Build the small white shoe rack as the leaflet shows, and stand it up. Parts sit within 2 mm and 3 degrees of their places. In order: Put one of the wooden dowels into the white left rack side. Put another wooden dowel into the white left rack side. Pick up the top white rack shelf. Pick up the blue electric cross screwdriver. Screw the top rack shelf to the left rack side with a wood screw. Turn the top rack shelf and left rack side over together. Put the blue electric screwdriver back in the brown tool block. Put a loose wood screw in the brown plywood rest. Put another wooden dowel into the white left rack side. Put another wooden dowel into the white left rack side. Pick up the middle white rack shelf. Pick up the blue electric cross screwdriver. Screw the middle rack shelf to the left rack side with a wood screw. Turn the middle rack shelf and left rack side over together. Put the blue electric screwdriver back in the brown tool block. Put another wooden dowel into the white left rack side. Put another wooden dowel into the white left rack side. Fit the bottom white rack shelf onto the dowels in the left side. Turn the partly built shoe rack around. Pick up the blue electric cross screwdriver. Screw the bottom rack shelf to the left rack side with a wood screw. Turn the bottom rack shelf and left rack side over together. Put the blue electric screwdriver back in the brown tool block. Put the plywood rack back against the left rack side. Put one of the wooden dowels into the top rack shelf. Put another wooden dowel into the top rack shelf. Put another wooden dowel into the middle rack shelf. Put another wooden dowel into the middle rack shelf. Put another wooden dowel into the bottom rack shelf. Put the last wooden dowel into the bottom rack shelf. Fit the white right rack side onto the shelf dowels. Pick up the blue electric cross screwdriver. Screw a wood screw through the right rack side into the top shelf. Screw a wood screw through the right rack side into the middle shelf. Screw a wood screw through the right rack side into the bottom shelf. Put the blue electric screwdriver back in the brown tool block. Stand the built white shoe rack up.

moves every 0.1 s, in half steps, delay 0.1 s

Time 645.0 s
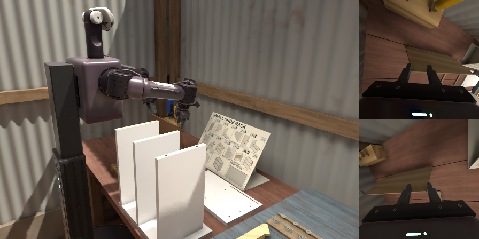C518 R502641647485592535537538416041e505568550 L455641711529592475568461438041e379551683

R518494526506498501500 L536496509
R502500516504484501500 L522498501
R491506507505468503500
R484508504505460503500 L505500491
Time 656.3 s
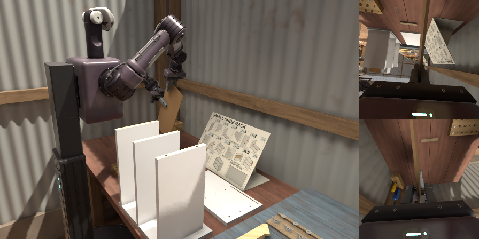C518 R484585635476591533418499443028e490502534 L481608639551543425582501557004e368562682

hold
R499498496500500500472
hold
hold
hold
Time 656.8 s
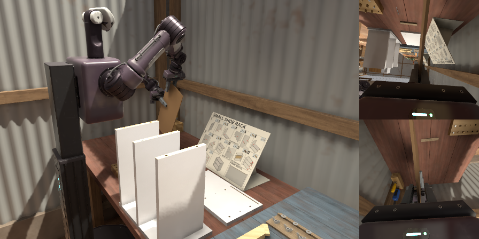C518 R484585635476591533418499443028e490502534 L481608639551543425582501557004e368562682

hold
hold
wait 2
L499498496500502500524
hold
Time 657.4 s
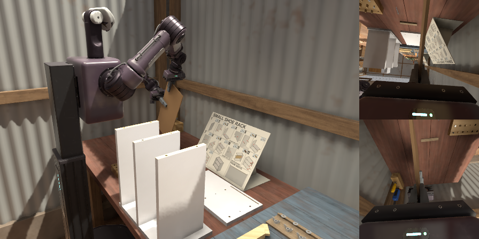C518 R484585635476591533418499443004e490502534 L481608639551543425582501557004e368562682

L499498496500500500500
hold
hold
hold
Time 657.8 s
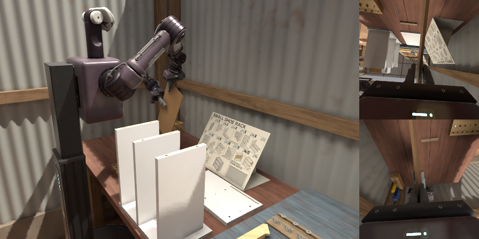C518 R484585635476591533418499443004e490502534 L481608639551542425583501556028e368562682

L491492509
L476480530
L466470547
L461468552
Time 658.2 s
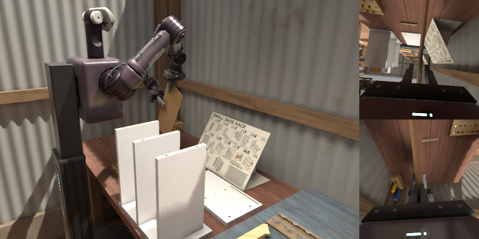C518 R484585635476591533418499443004e490502534 L479607643551543425583501556028e366561682

L462468550
L470472543
L476476534
L481482523
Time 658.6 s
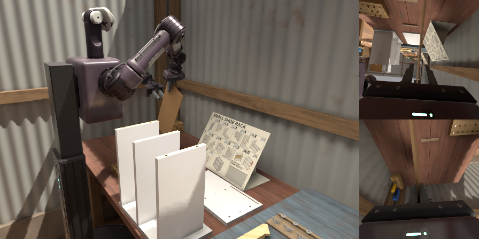C518 R484585636476591533418499443004e490502534 L471600654551542425582501557028e360557681

L488488512
L494494503
L498498498
hold
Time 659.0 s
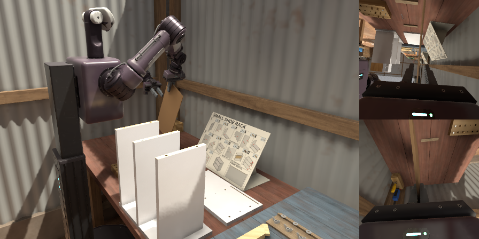C518 R484585636476591533418499443004e490502534 L468598658551542425583501556028e358556681

hold
hold
L526470513
L552442529502500500500
L572426540
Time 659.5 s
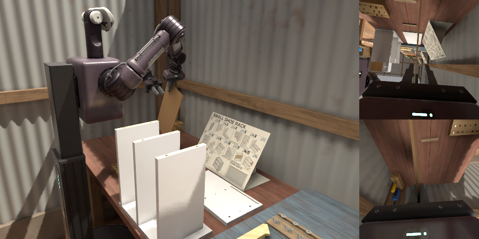C518 R484585636476591533418499443004e490502534 L474592662551543425583501556028e364555682

L581420547
L582414551e615438496
L575420548e611428487
R497496494 L544448528e573452486
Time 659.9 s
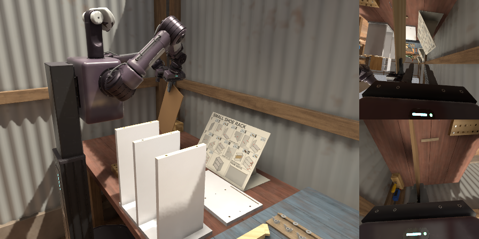C518 R484585636476591533418499443004e490502534 L491575673550543425583501556028e387543681

L513480506e531484494
L498498498500498498500e510504499
hold
L497500496
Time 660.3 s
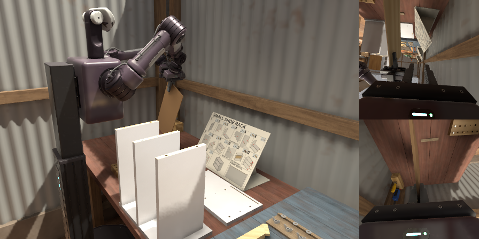C518 R484585636476591533418499443004e490502534 L493572675551542425582500557028e390542681

R501498496
R501490496e503496504 L501490494e510490497
R499476496e503482504 L499478494e512476496
R497462496e501468506 L497464494e510462499
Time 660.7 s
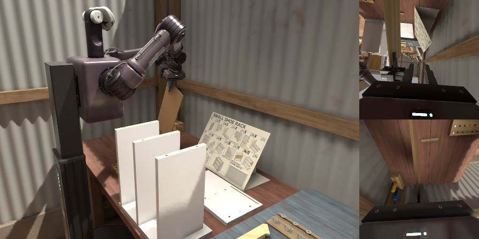C518 R484584636476591533418499443004e490501534 L494571675551542425582500557028e390541681

R497450496e501460504 L497454494e510454497
R497442496e498456502 L497442494e512448496
R499444496e498458502 L497446494e514450496
R501454496e501460504 L499456494e512454496
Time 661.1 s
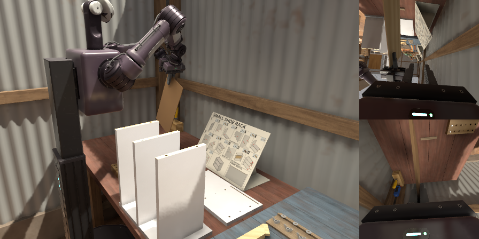C518 R484572635476591533418499443004e490490533 L493559675551542425582500557028e390529680

R501456496e501462506 L499458496e512456496
R499458496e501462506 L499458496e512456496
R497456496e501462506 L499456496e510456497
R497458496e501462506 L497458494e510458499
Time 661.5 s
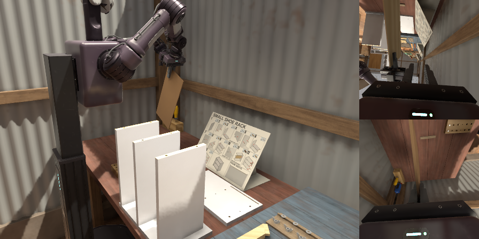C518 R484564635476591533418499443004e490483533 L494551675551542425582500557028e390522680

R497456496e503462506 L497458494e510458499
R499460496e503464508 L497464494e510458499
R499472496e505470507 L497474494e510466499
Re503488508
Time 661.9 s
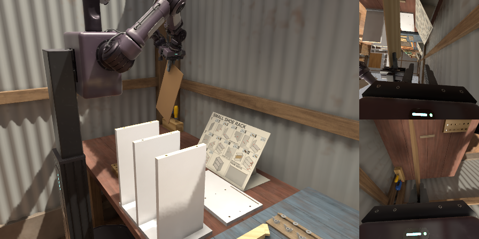C518 R484555635476591533418499443004e490472534 L493542675551542425582500557028e390512681

hold
hold
hold
L499496494
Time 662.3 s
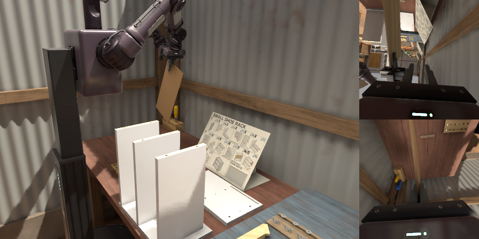C518 R484555636476591533418499443004e490472534 L493542675551542425582500557028e390512681

hold
B497494500
B491484500
B485473501
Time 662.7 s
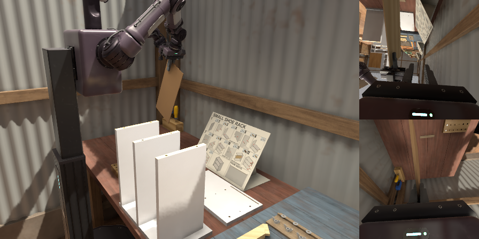C518 R484555635476591533418499443004e490472533 L493543674551542425582500557028e390512680

B479463501
B475455500
B472449500
B470445501
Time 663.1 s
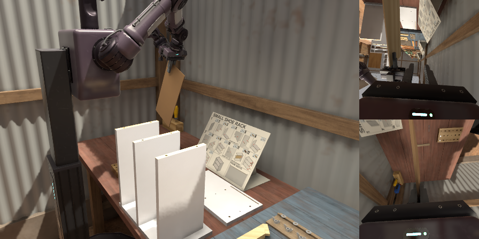C518 R486555614476591533418499443004e492471514 L495542653551543426582500557028e391512663

B469445501
B471447501
B473451500
B476457500
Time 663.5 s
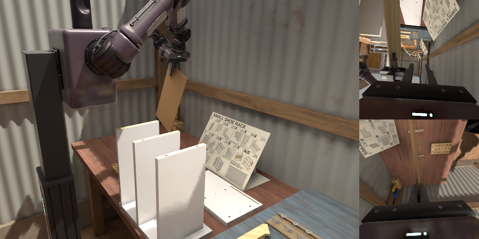C518 R488555584476591533418499443004e495472483 L498542623552542426582500557028e394512629

B481465500
B487475501
B492486501
hold
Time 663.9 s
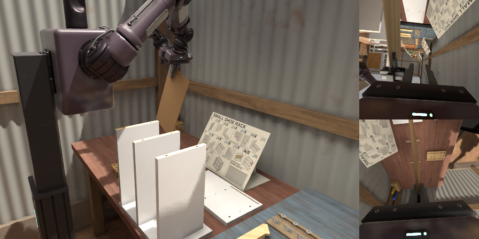C518 R490555570476591534418499443004e496472471 L499542609552543426582500557028e396512617

R495500509500500500500
hold
hold
hold
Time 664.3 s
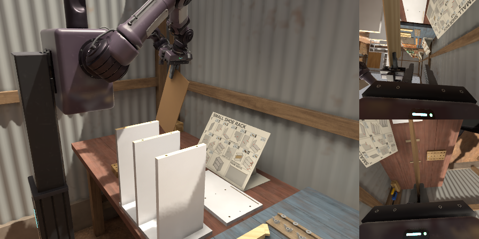C518 R489555573476591533418499443004e496472470 L498543612552542426582500557028e395512616

hold
hold
hold
hold
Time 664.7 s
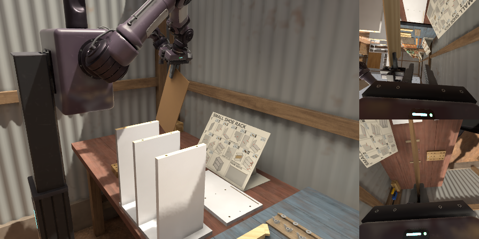C518 R490555571476591534418499443004e496472469 L499542610552543426582500557028e395512616

hold
R501526465494500497500
R505554431485498492500
R507566416481498491500
